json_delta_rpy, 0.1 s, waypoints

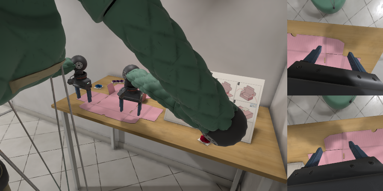R 508 -141 56, 0 5 -100, -13 99 5, 85. L 509 168 56, 0 -4 -100, 14 99 -4, 85. Base. Camera -229 -554 562, 82 38 -44, 43 -90 3

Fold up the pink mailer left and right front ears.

{"right": {"position": {"x": 1.0, "y": -0.7, "z": -8.8}, "rotation": {"roll": 0.0, "pitch": 0.0, "yaw": -0.4}}, "left": {"position": {"x": 0.7, "y": -1.6, "z": -8.3}, "rotation": {"roll": -0.1, "pitch": -0.3, "yaw": 0.6}}, "base": {"forward": 0.0, "left": 0.1, "turn_left": 0.0}}
